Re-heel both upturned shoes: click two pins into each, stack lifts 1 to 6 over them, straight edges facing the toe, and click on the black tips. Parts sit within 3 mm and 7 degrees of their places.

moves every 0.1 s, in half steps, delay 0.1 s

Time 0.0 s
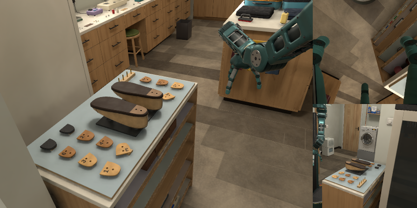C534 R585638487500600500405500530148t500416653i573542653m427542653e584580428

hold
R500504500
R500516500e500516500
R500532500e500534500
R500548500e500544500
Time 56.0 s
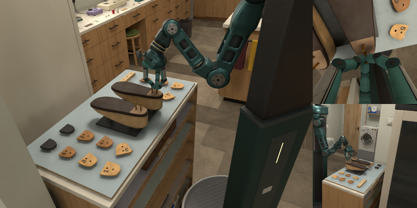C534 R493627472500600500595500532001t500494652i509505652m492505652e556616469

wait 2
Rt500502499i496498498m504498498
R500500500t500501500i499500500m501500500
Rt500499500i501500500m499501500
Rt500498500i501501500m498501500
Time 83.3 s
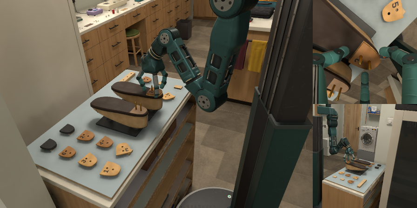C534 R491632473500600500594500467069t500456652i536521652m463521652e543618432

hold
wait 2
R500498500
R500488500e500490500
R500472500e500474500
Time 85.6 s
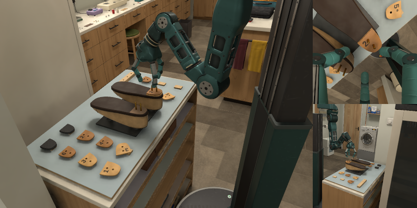C534 R488617466500600501598500481067t500458652i536521652m464521652e543604431

R478504454498464500500
R478504454498464500500
R476504456500462500500
R476506456500462500500
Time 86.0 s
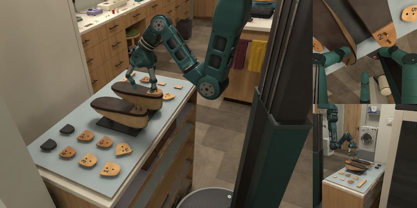C534 R483618457500600500600500508067t500458652i536521652m464521652e542604430

R476504454498464500500
R478504454498464500500
R478504454500464502500
R478506456500464502500
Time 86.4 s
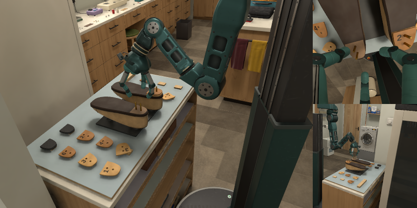C534 R478619448501600501594499535067t500458652i536521652m464521652e540603430

R478506456498464500500
R478506456498464500500
R476508456500464500500
R478512456500464500500
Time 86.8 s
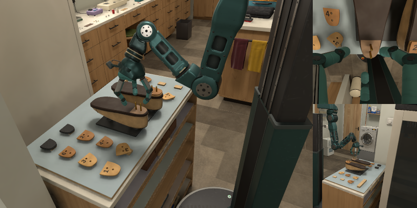C534 R473621438500600500581500558067t500458652i536521652m464521652e537603430

R478514456498462500500
R480516459498462500500
R480520459500464500500
R480524461500464502500
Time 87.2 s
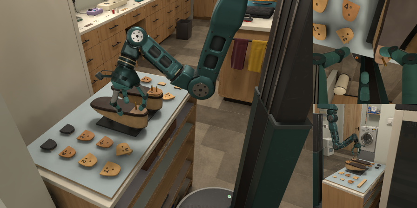C534 R469624429500600501562499578067t500458652i536521652m464521652e533602429

R481528463498464502500
R483532467498464500500
R484536469500464500500
R486538472500464500500
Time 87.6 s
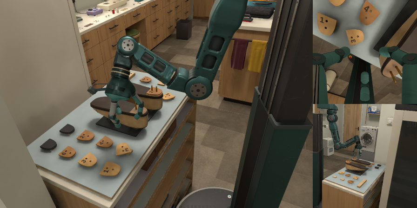C534 R465629422500600500542500591067t500458652i536521652m464521652e530602428

R489542476498464500500
R491544480498462500500
R492546485500464500500
R492546487500464502500
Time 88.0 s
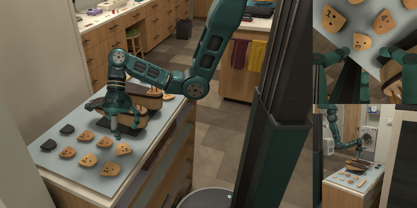C534 R462639416500600500513500599067t500458652i536521652m464521652e527601427

R496546489500466502500
R497542493500468500500
R498536498500472500500
R498530498500478500500
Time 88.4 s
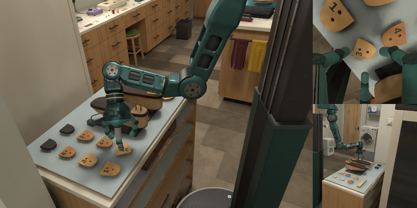C534 R461647413500600500491500600067t500458652i536521652m464521652e524600426

R500526498500486500500
R500520500500492500500
R500510500
hold
